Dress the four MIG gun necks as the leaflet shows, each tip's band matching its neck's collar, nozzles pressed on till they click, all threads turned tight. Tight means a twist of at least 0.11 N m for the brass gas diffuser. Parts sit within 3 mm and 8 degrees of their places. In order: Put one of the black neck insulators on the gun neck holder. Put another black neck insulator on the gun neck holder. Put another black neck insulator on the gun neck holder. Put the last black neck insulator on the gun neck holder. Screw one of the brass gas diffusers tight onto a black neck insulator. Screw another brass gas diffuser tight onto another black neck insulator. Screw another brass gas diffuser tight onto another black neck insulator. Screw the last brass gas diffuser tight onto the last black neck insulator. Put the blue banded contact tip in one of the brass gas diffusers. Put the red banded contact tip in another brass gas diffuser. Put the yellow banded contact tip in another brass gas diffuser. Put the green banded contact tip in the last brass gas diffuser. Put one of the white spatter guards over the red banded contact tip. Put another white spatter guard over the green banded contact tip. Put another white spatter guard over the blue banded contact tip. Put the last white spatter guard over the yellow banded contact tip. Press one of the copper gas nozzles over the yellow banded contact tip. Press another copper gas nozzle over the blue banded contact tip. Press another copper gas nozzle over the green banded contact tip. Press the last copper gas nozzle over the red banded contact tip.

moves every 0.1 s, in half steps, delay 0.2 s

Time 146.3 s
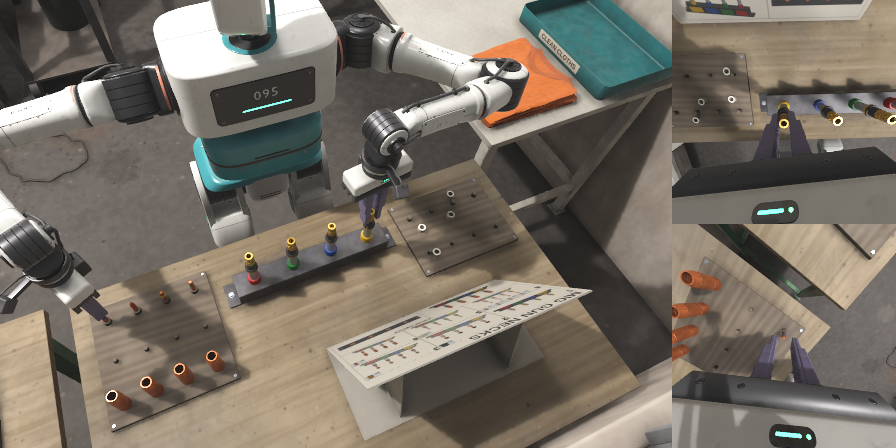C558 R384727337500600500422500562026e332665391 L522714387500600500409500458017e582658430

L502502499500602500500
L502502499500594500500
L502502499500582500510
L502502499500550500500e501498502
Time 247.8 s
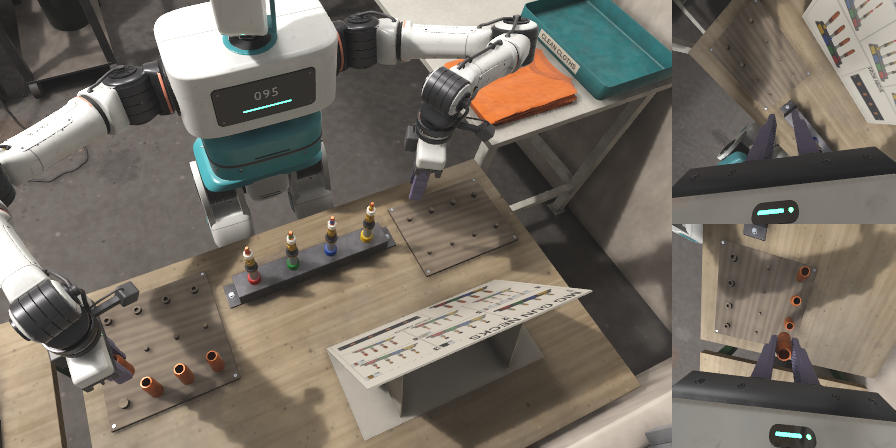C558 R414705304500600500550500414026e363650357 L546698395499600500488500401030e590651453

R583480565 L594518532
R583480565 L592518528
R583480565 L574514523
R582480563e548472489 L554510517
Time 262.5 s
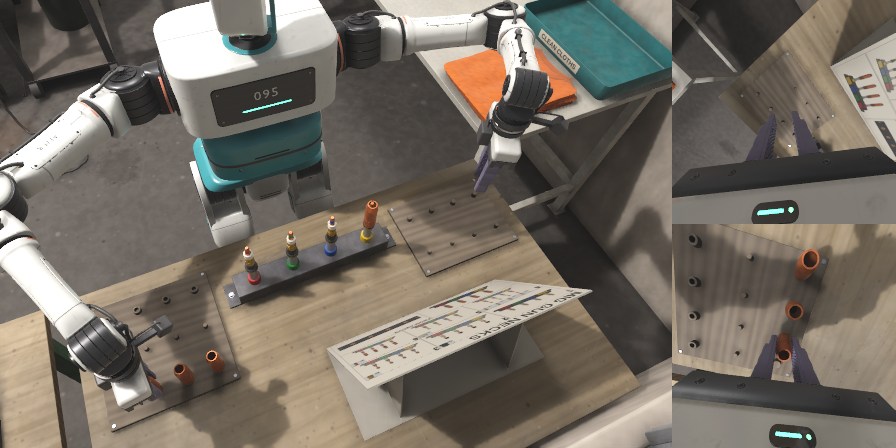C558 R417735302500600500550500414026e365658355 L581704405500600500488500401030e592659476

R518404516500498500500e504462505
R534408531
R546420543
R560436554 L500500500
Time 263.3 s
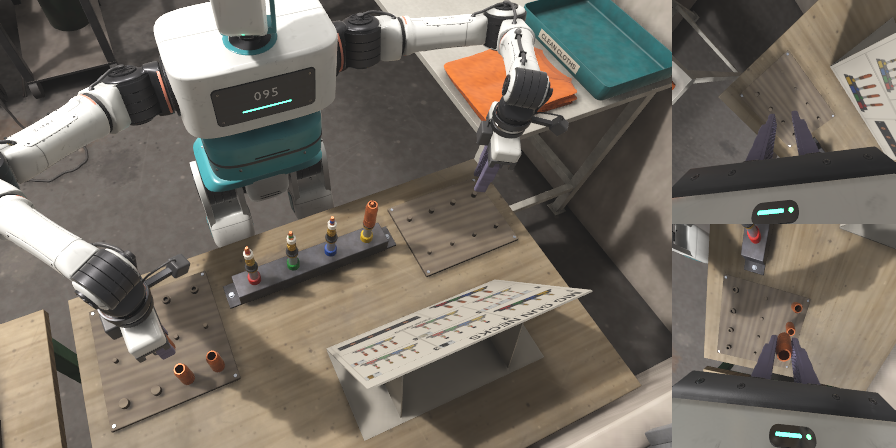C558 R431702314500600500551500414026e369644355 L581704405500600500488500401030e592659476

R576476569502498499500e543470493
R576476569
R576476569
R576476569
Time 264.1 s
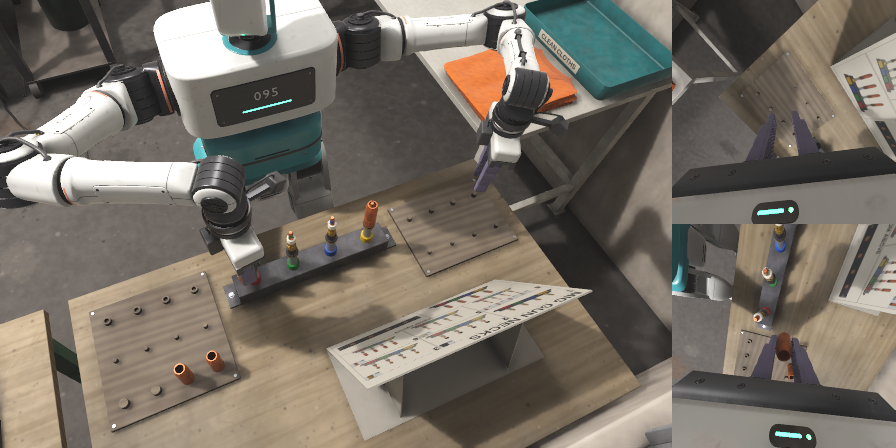C558 R464692344500600500552500414026e390633352 L581704405500600500488500401030e592659476

R576478569
R576478569
R576478569
R572484566e571478529
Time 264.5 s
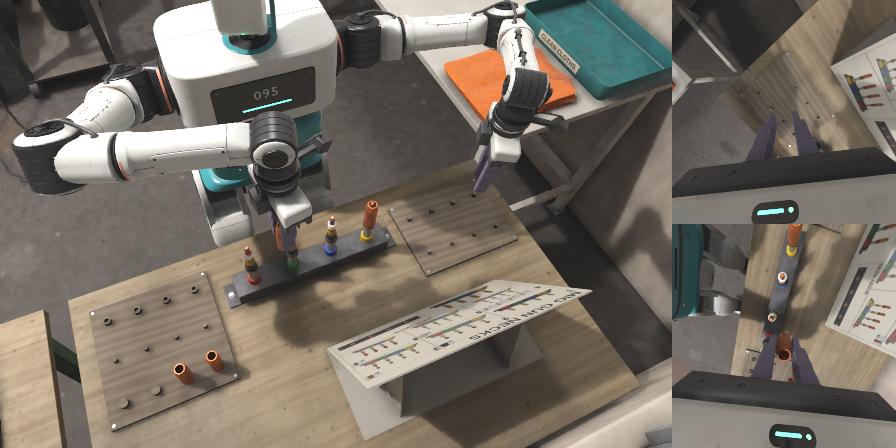C558 R481687360499600500552500415026e407627354 L581705405500600500488500401030e592659476

R564492558
R550504545
R535514532501498497500
R519518518
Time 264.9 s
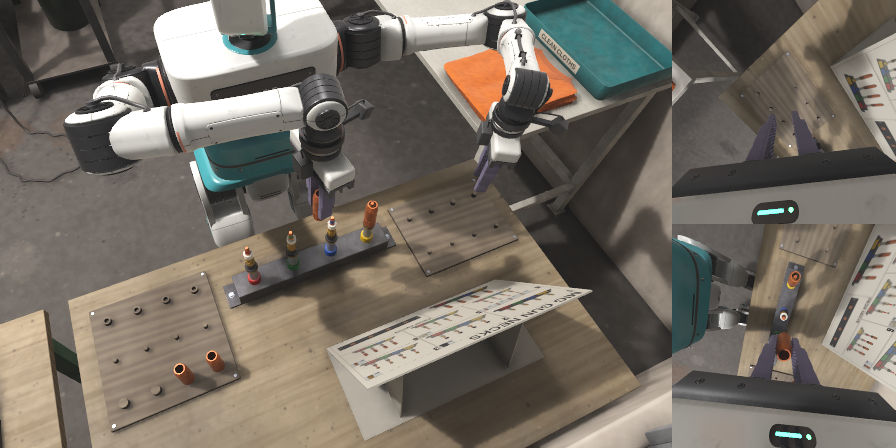C558 R497684374499600500552500415026e424623360 L581705405500600500488500401030e592659476

R507516506
R500510500
R499504498
hold
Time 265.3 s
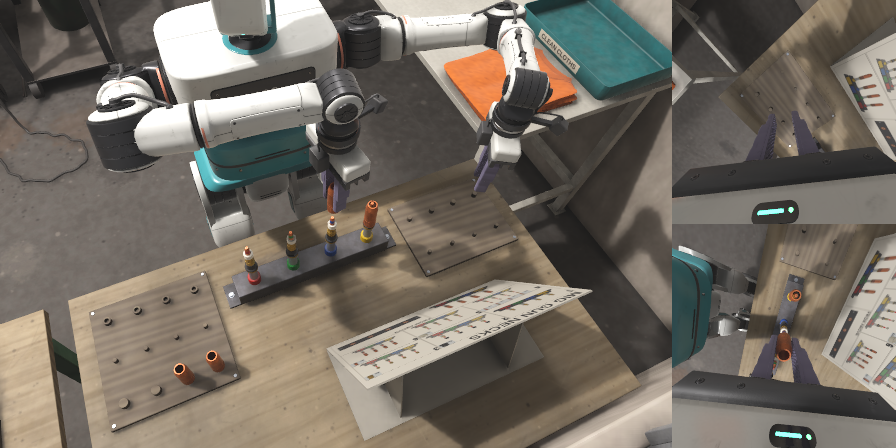C558 R502687378500600500553500415026e429624361 L581704405500600500488500401030e592659476

hold
R500500500
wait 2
R497510499
R497522499
R497526499
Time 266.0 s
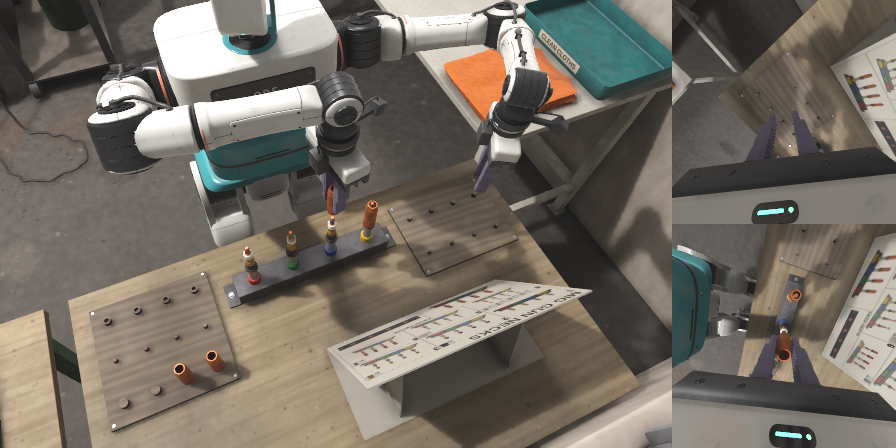C558 R502688378500600500553500415026e428624361 L581704405500600500488500401030e592659476

R500526500
R500522500
R500518500
R500518500
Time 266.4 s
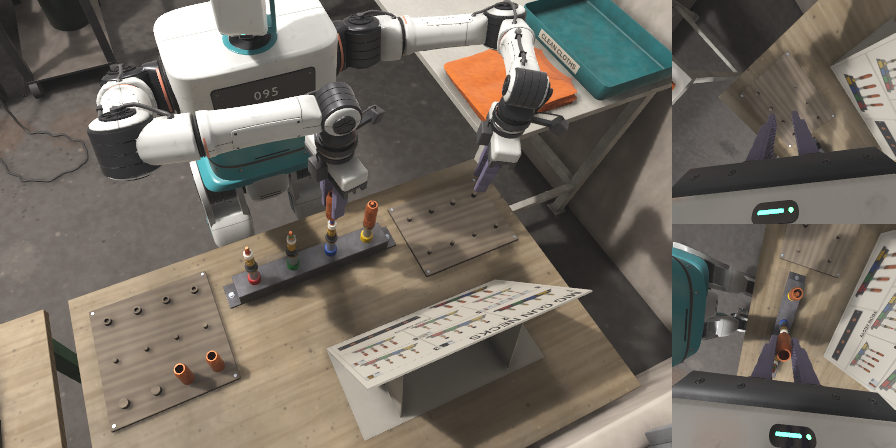C558 R501693378500600500553500415026e428626359 L581704405500600500488500401030e592659476

R500522500
R500526500
R500530500
R500528500
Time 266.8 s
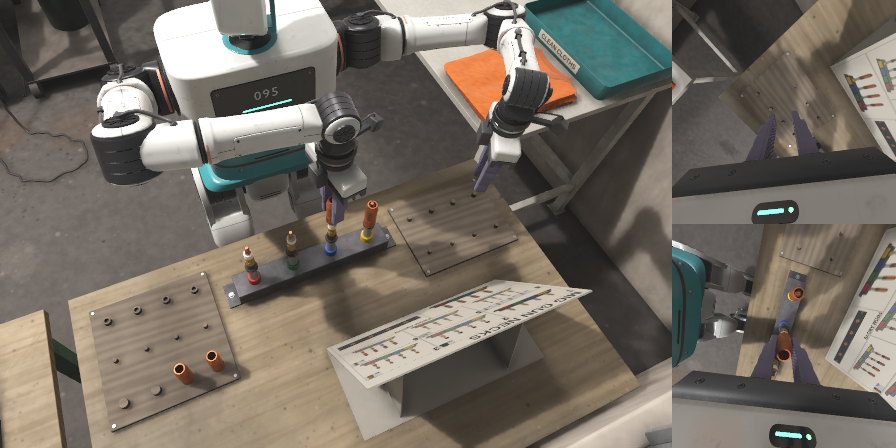C558 R501697378500600500553500415026e429628358 L581704405500600500488500401030e592659476

R500522500
R500516500
R500510500
R500504500
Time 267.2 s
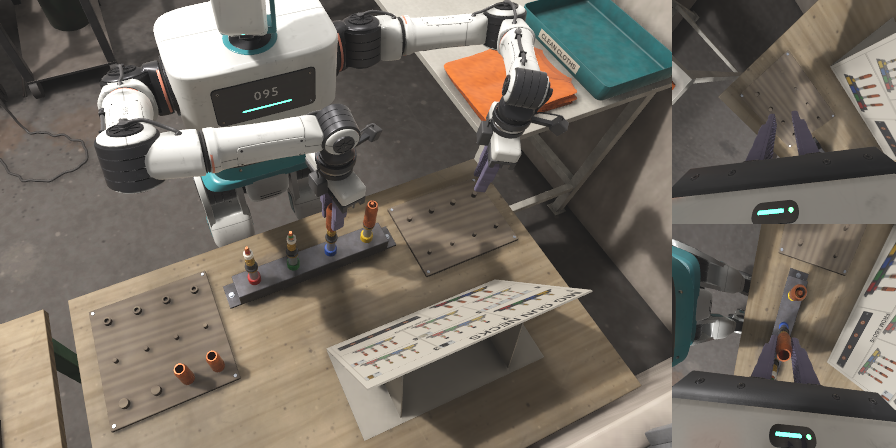C558 R501703378500600500553500415026e429631357 L581705405500600500488500401030e592659476

hold
hold
R500506500
R500514500500502500500
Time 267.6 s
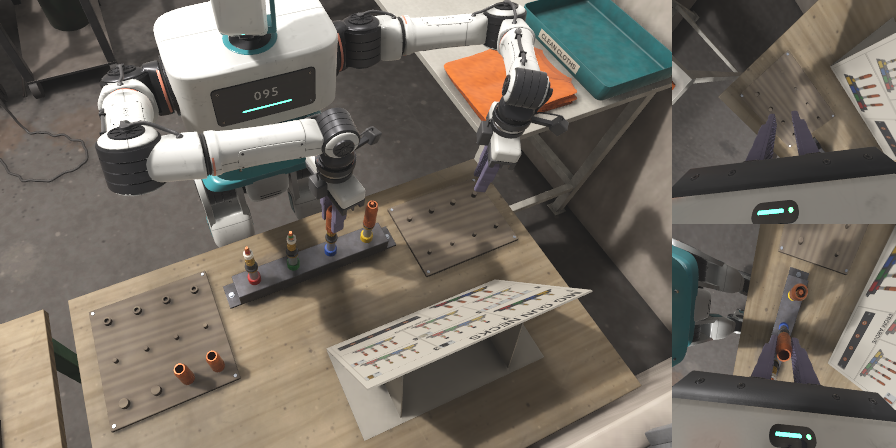C558 R501705378500600500553500415026e429631357 L581704405500600500488500401030e592659476

R500520500500508500500
R500520500500520500500e503498503
R500518500500550500500e503488507
R500512500500578500500
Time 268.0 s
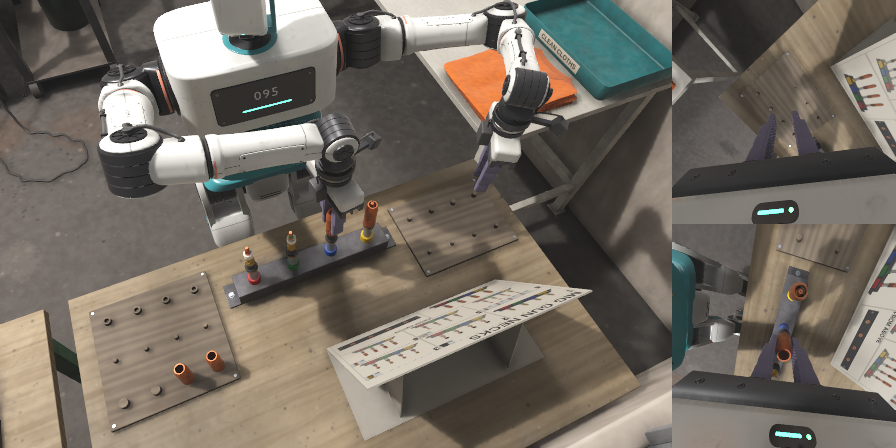C558 R501708378500600500549500413026e430632357 L581705405500600500488500401030e592659476

R500510500500594500500
R500508500500604500500
R500506500500608500500
R500504500500604500500e503470521
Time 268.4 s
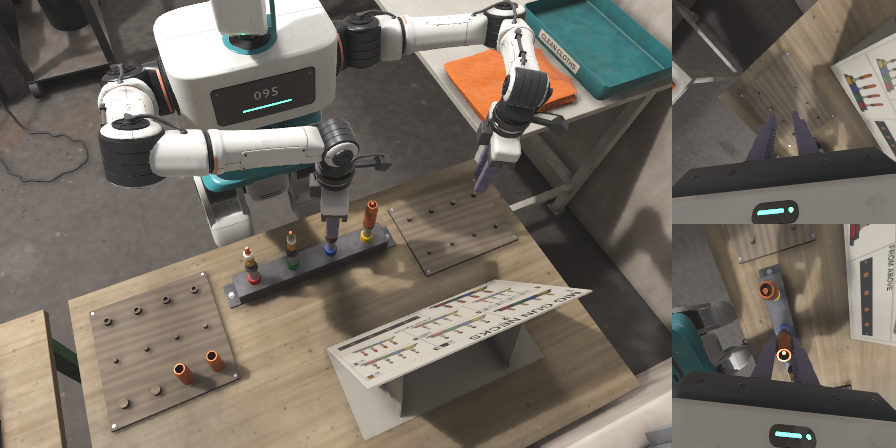C558 R501711378500600500492500400026e430629358 L581704405500600500488500401030e592659476

R500504500500592500500
R500502500498576501500
R500502500500544500500
R500502500500516500500
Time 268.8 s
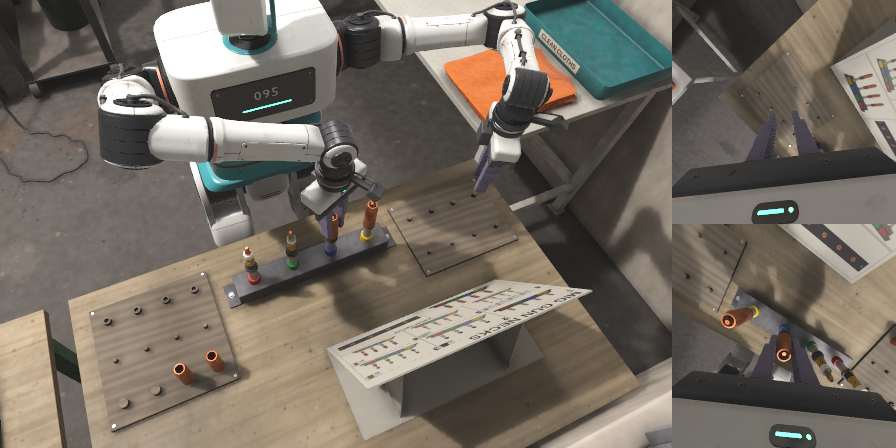C558 R501711378500600500428500431026e430624362 L581705405500600500488500401030e592659476

hold
hold
R500514500
R500524500
R500536500
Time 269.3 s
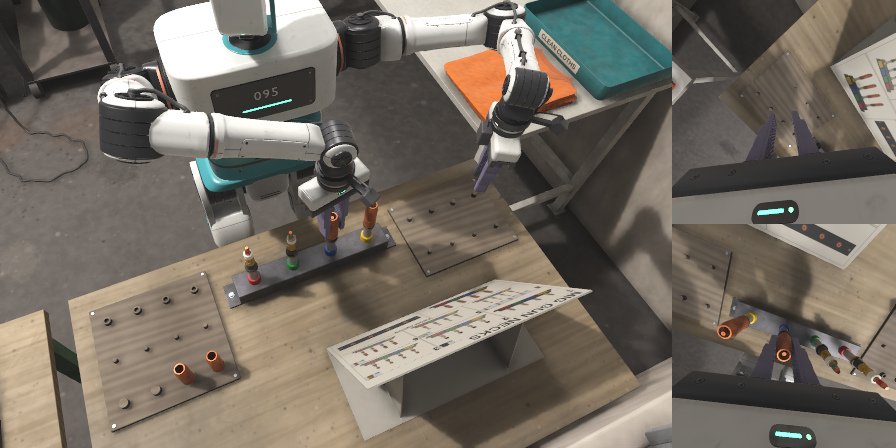C558 R501711378500600500419500441026e431622363 L581704405500600500488500401030e592659476

R500540500
R500532500
R498532501
hold
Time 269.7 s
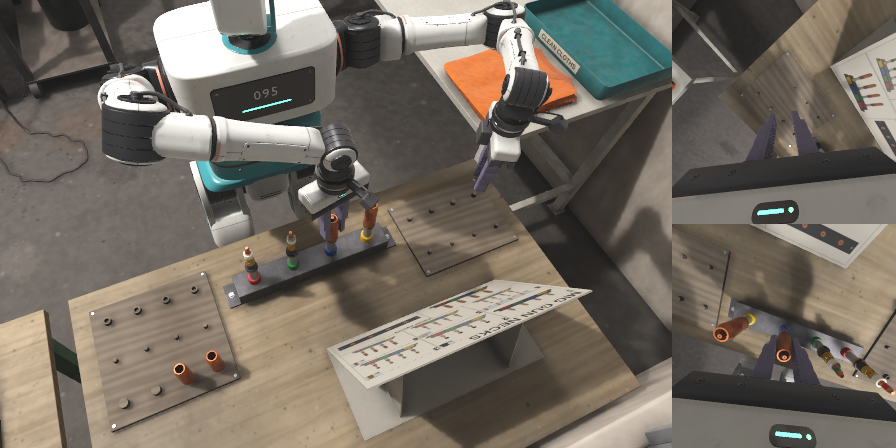C558 R501714378500600500419500442026e432623363 L581704406500600500488500401030e592659476

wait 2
R500518500
R500504500
R500500500
R500498500
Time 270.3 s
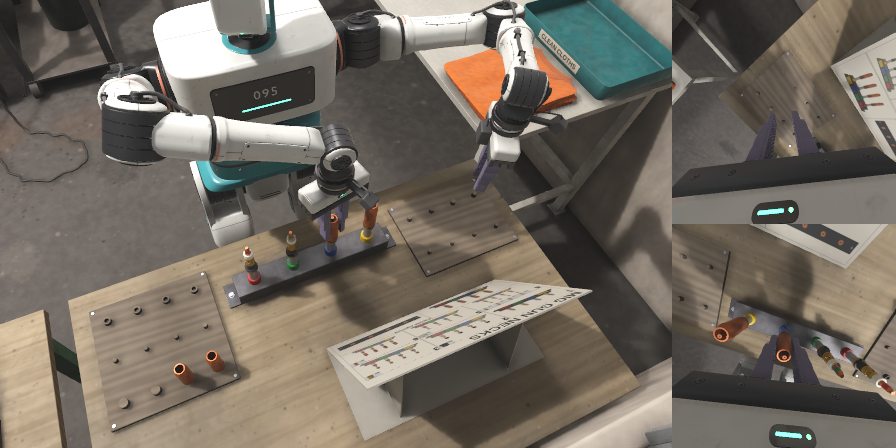C558 R501714378500600500419500442026e432623363 L581705406500600500488500401030e591659476

hold
hold
hold
hold
R500498500500498500514
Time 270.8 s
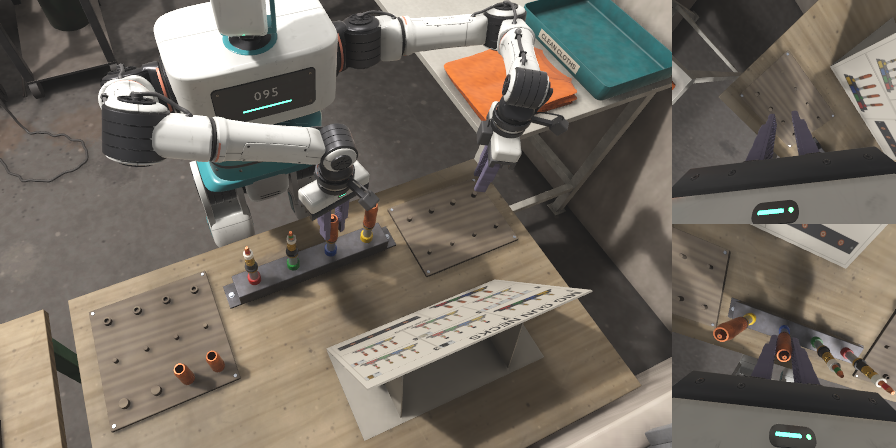C558 R501714378500600500419500441026e431623363 L581704405500600500488500401030e592659476

hold
hold
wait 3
R497492499
R498476501
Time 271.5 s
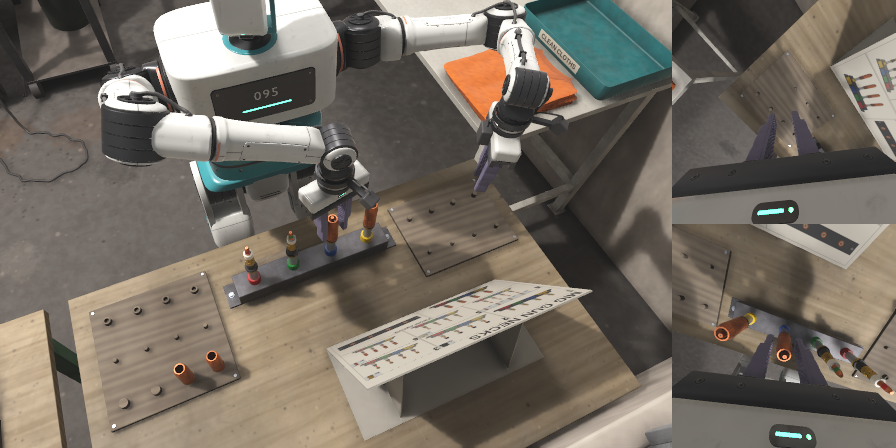C558 R501714378500600500419500441040e431623363 L581704405500600500488500401030e592659476

R500454500
R500434500
R491422491
R475420474
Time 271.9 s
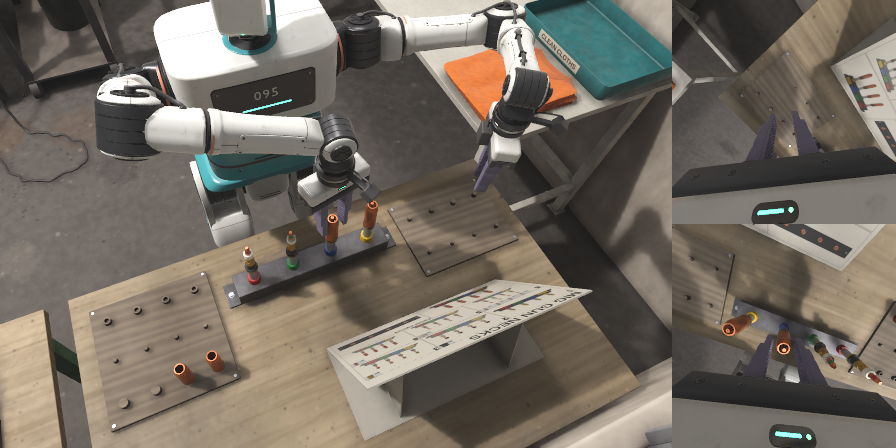C558 R501706378500600500419500441040e430621364 L581704405500600500488500401030e592659476

R455444455500492500503
R437482439501476502500
R427510428501464502500
R426522426500458500500e426526468
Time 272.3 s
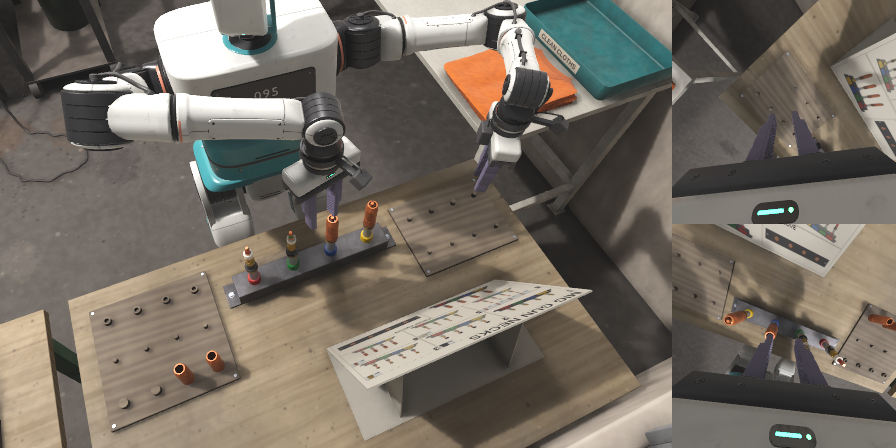C558 R494692371501600500422500437041e421617364 L581704406500600500488500401030e592659476

R426526426500458500500
R427528428501460502500
R427528428499460503500
R429526427498460501500
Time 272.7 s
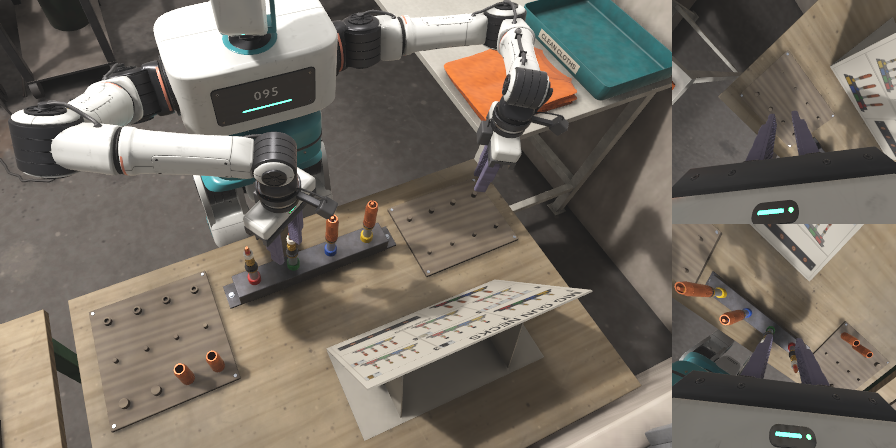C558 R478697355501600501445501416043e404622357 L581704405500600500488500401030e592659476

R427526428498460501500
R426526426500458500500e441532496
R428526425500458500500
R429526427498460501500
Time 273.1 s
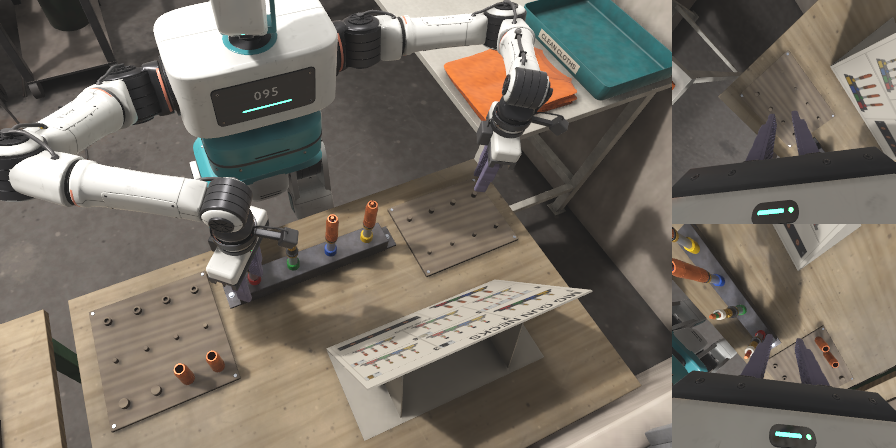C558 R462703339500600500473500404043e389631353 L581704405500600500488500401030e592659476

R427526428498460501500
R427526428498460501500
R431528431500458500500
R437530434501458502500e478522501
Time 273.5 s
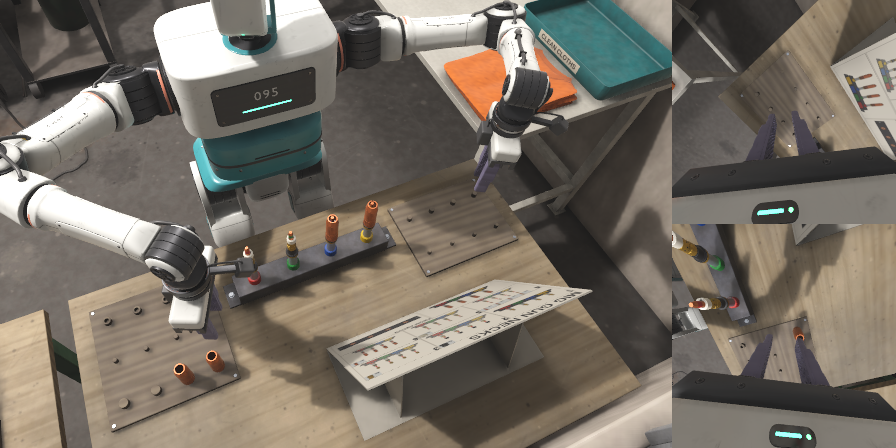C558 R446708323501600500503500400043e378639353 L581704405500600500488500401030e592659476

R447532447499460503500e487518500
R464532464498460501500e489514501
R478528477497464499500e491514500
R491522489498474501500
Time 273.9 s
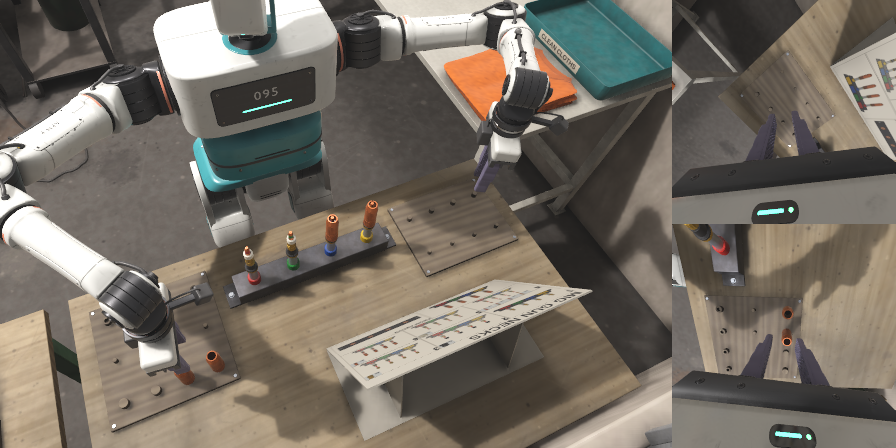C558 R433715310500600501533501406043e372644354 L581704405500600500488500401030e592659476

R499516498498486501500
R502508499500494500500
R500504500500498500500
R500502500500498500500
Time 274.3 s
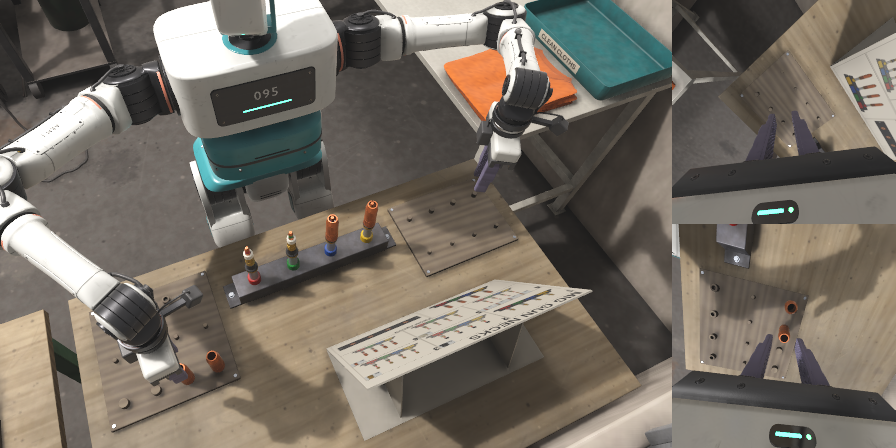C558 R431720308500600500549500413043e371647354 L581705405500600500488500401030e592659476

hold
hold
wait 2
R500514500
R500532500
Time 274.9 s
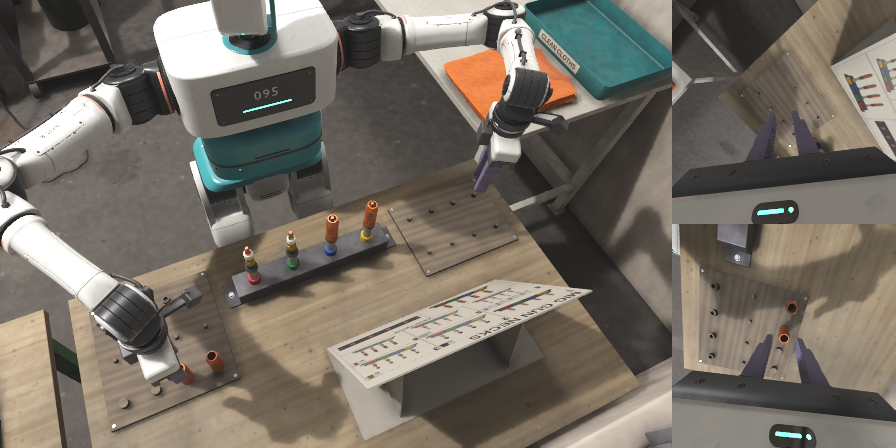C558 R431720308500600500550500413043e371647353 L581704405500600500488500401030e592659476

R500550500
R500560500
R500556500
R500546500
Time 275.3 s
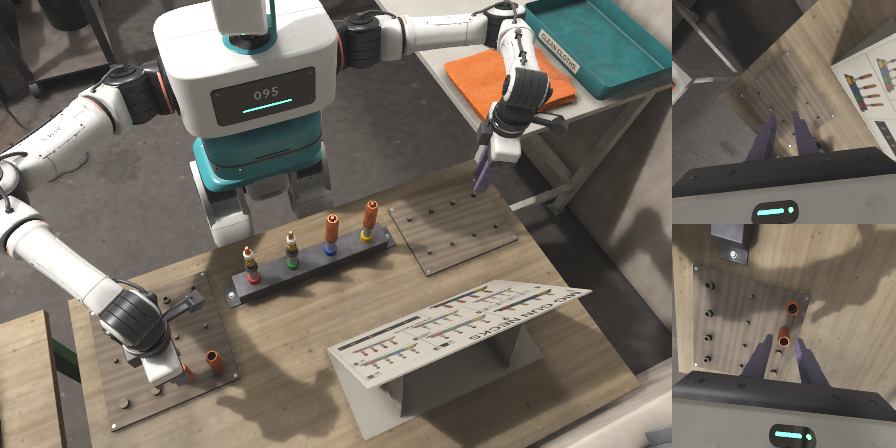C558 R431726308500600500549500413043e371649353 L581704405500600500488500401030e592659476

R500530500
R500518500
R500508500
hold
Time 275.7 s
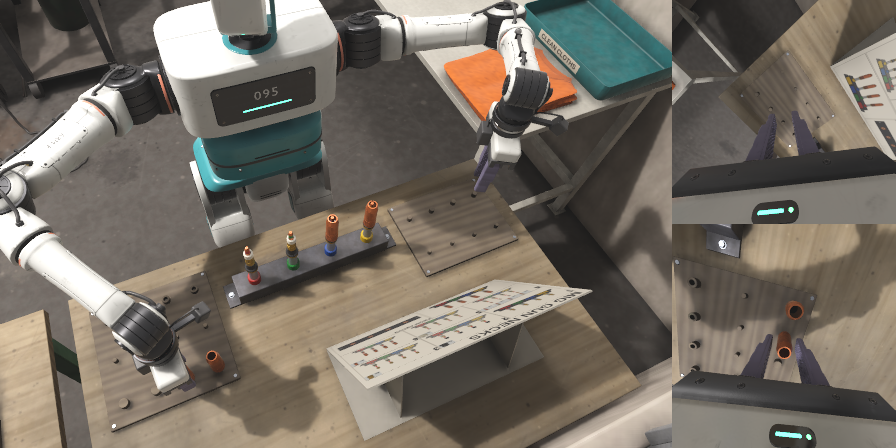C558 R431736308500600500549500413043e372654352 L581704405500600500488500401030e591659476

hold
R500500500500500500460
R500500500500500500460
R500500500500500500460
hold
R500500500500500500470
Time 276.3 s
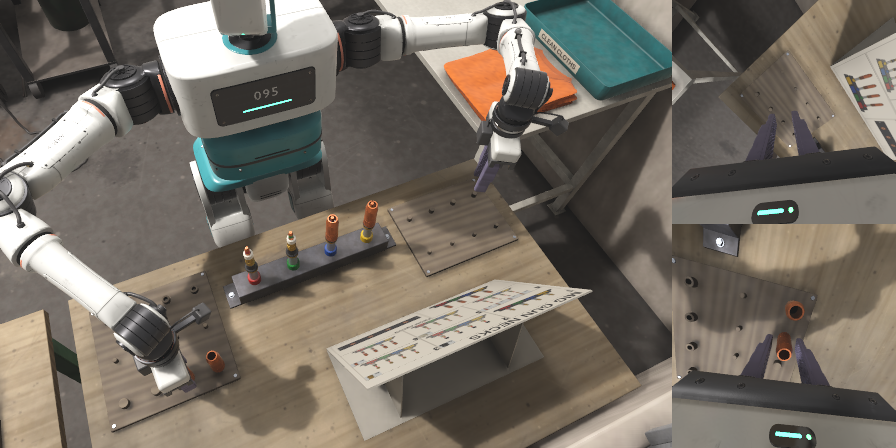C558 R431738308500600500549500413043e372654352 L581704405500600500488500401030e592659476

hold
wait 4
R500486500
R500468500
R503446501
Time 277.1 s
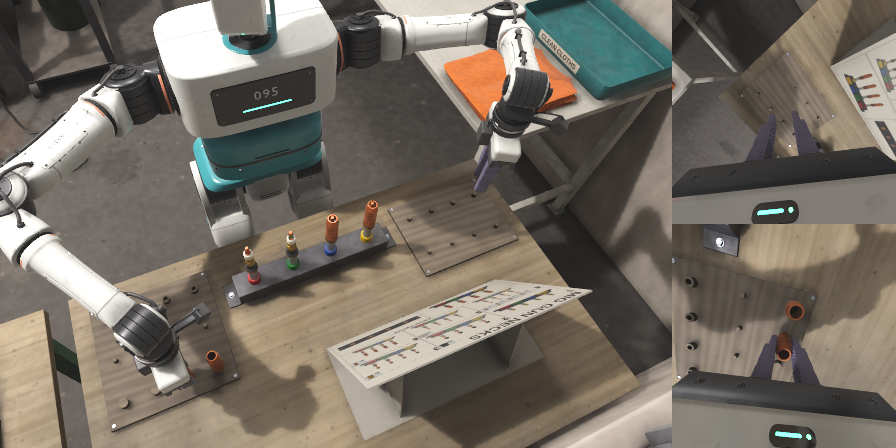C558 R431738308500600500549500413026e372654352 L581704405500600500488500401030e592659476

R504430505
R510414513e502460508
R520404524
R531408539
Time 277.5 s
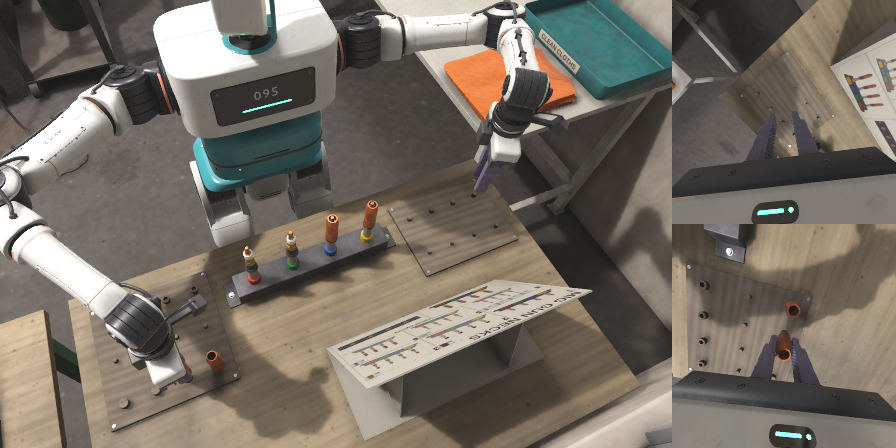C558 R431727309500600500550500413026e371650353 L581704405500600500488500401030e592659476

R541418551
R550432561
R556444569
R560454574e531464501
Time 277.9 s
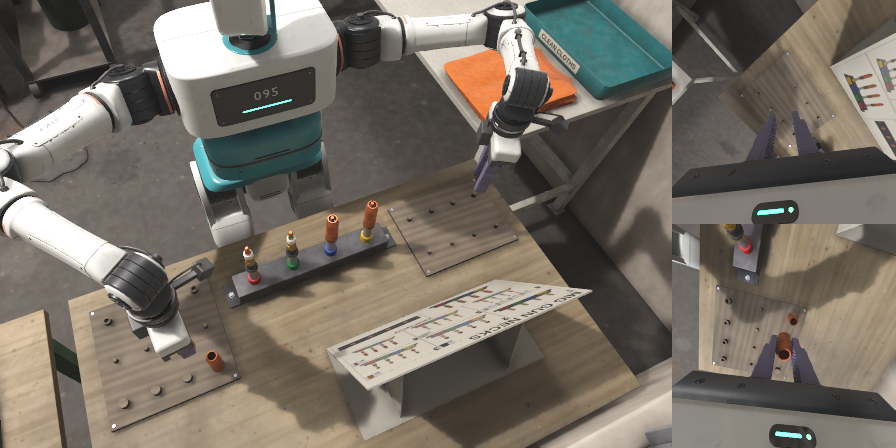C558 R437708316500600500550500413026e372642354 L581704405500600500488500401030e592659476

R562458577e537462503
R564460576e541464503
R564460576
R562460577
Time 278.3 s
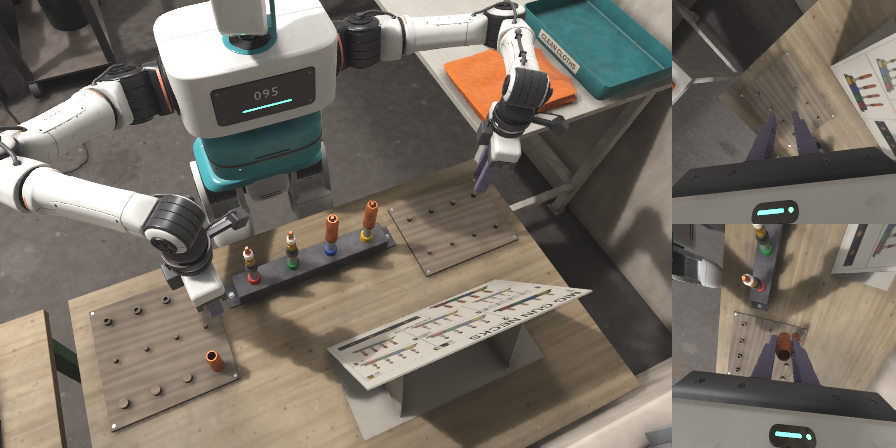C558 R450697332500600500549500413026e379634355 L581704405500600500488500401030e592659476

R562460577
R562460577
R562464577
R560474574e559466517
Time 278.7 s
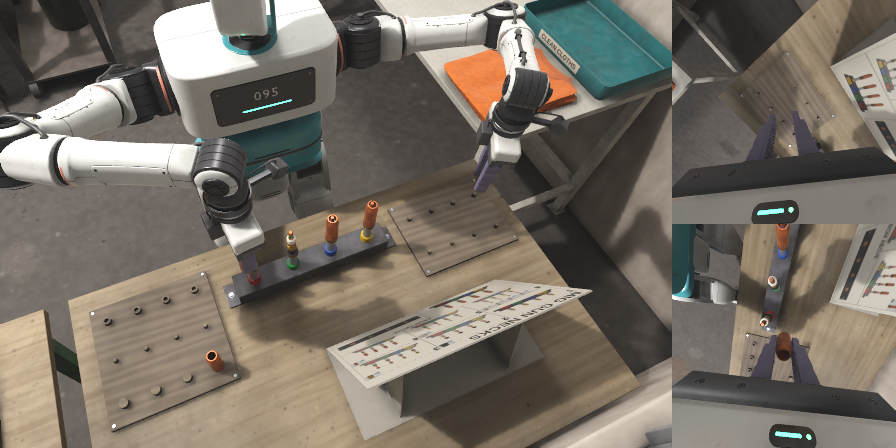C558 R464688349500600500549500413026e390626356 L581704405500600500488500401030e592659476

R555486567
R540506550
R526522532
R513524514
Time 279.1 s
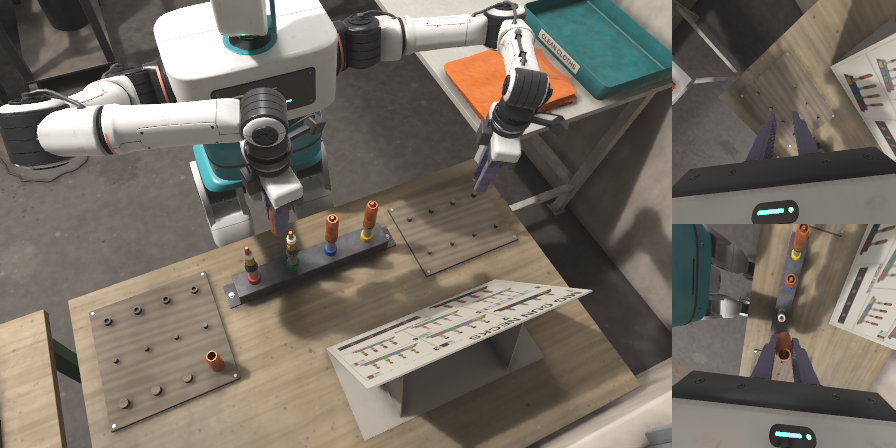C558 R477682365500600500549500413026e403619359 L581705405500600500488500401030e592659476

R503518503
R500510500
R500506500
hold
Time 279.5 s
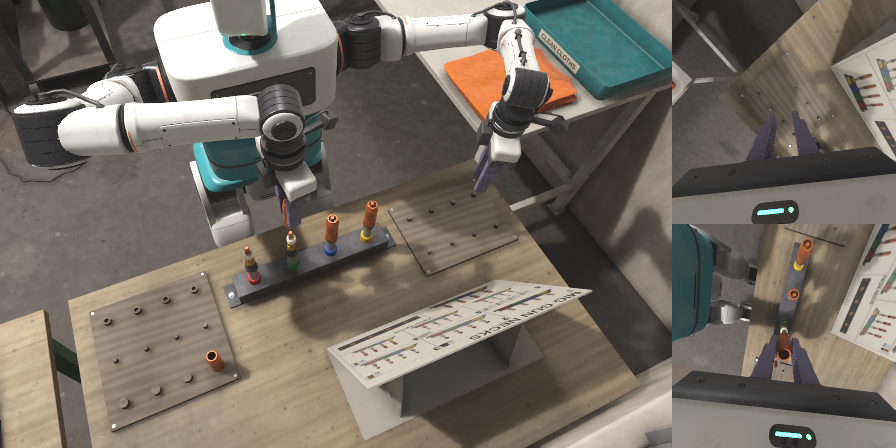C558 R481687369500600500550500413026e407620359 L581705405500600500488500401030e592659476

hold
hold
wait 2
R499510498
R497522497
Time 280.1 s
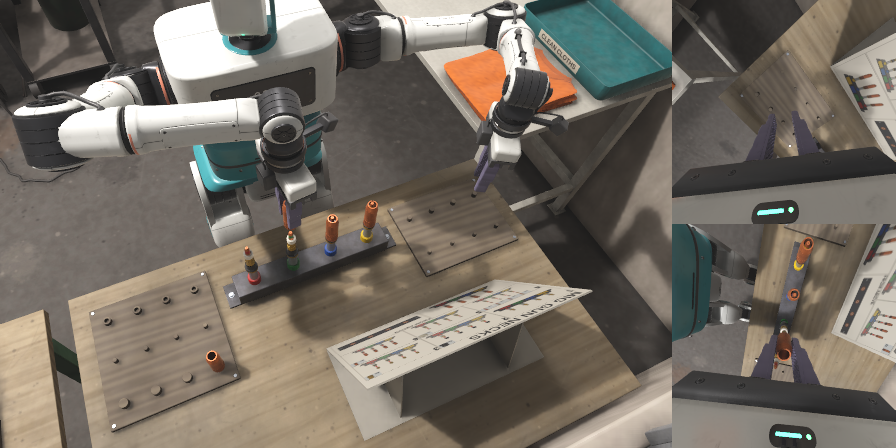C558 R481687369500600500550500413026e407620358 L581704405500600500488500401030e592659476

R497526499
R500524500
R500522500
R500520500
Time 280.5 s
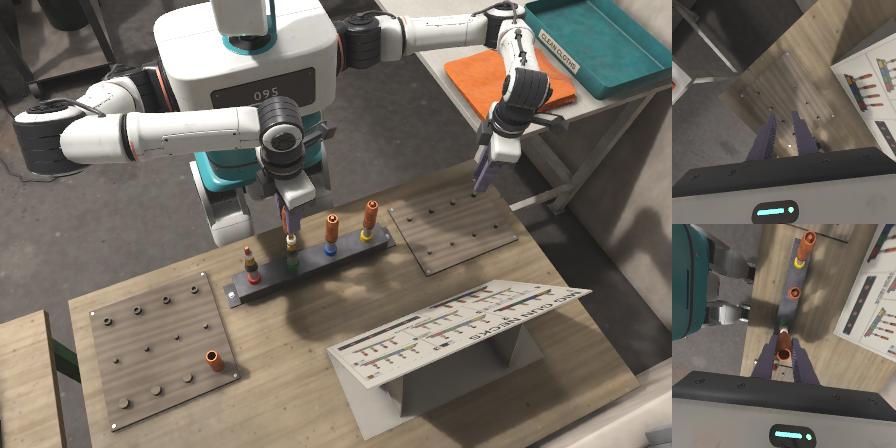C558 R481692369500600500549500413026e406622357 L581704405500600500488500401030e592659476

R500520500
R500522500
R500526500
R500528500e503504497
